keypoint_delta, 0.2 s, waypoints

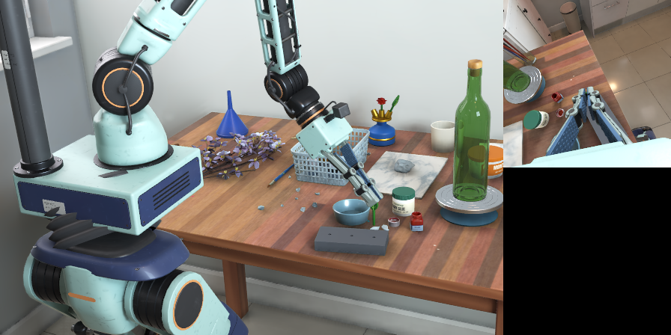R 190 630 1346, 54 76 -36, -56 0 -83, 4. Base. Camera 745, -3 38 92, 100 7 0

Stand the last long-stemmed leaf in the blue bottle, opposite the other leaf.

R500500498498500499503500506 B499500500
